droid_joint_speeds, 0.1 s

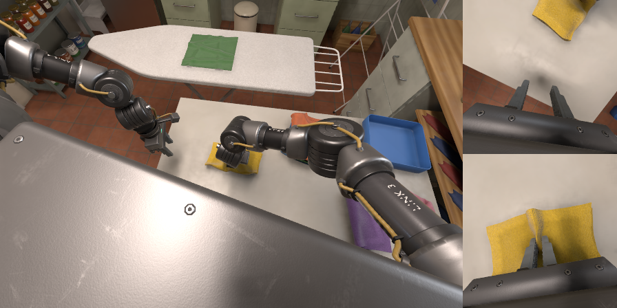R joints 61 -20 -112 65 -61 -41 -17, 431 133 801, 37 7 -93, 16 -99 -1, 11. L joints 81 64 -125 123 -43 -23 76, 345 359 881, 8 -16 -98, -88 -48 0, 44. Torso joints 855. Base. Camera 107 23 1530, 41 16 -90, 36 -93 0

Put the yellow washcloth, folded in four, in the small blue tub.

[0.00, 0.01, -0.01, 0.02, 0.02, -0.01, 0.00, 0.95, 0.00, 0.00, 0.00, 0.00, 0.00, 0.00, 0.00, 0.60, 0.000, 0.000, 0.000, 0.00]
